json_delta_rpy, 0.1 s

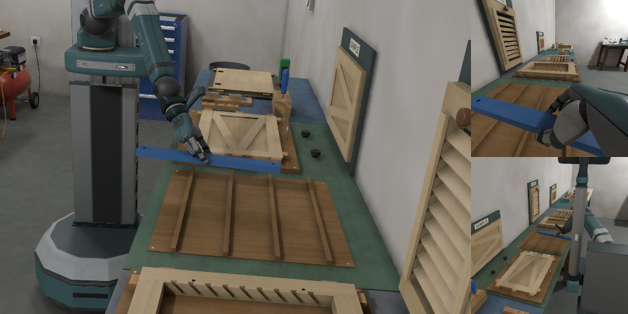R 706 417 106, 13 66 -74, 98 -20 0, 18, tips 15 24 124, 16 69 125, 7 44 63. Base. Camera 2034 383 643, -92 8 -37, 5 100 8

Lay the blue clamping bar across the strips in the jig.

{"arm": {"grip": 0.03}, "base": {"forward": -32.6, "left": 0.2, "turn_left": -0.7}}
